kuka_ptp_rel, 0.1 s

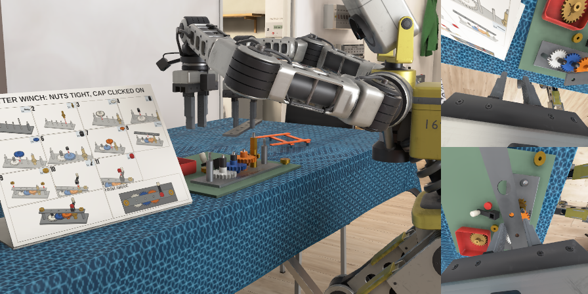R joints 110 17 -94 89 -71 92 -25, 433 -25 140, 0 0 -100, -99 -11 0, 36. L joints 112 52 -91 96 106 -105 34, 441 257 181, 0 0 -100, -22 -98 0, 32. Torso joints 240. Base. Camera -129 1415 367, 40 -90 -19, -92 -40 0

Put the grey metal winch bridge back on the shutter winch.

R: PTP_REL {A1 0.13, A2 -2.09, A3 -0.30, A4 -1.16, A5 0.32, A6 -0.63, A7 6.04}
R: GRIP(0.6)
